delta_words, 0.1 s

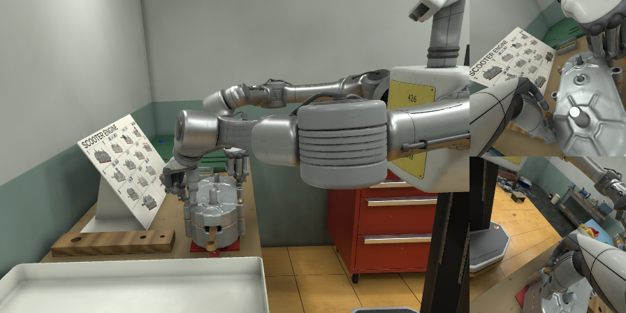R -3 350 897, -1 100 0, 39 0 -92, 8, tips 17 33 122, 18 68 124, 6 46 80, -11 44 71. L -133 349 749, 1 100 -1, 57 -2 -82, 9, tips 17 -33 122, 18 -69 124, 7 -47 80, -11 -43 71. Base. Camera 1243, -1 30 96, 100 4 0

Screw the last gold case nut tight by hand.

R right 1 up 1 near 2 ccw 26 tipright 1 close 6t501504500i501495500m500500500r500500500 L down 1 away 1 tipaway 1 ccw 26 tipleft 1 close 6t501496500i500505500m500500500r500500500 B500500500
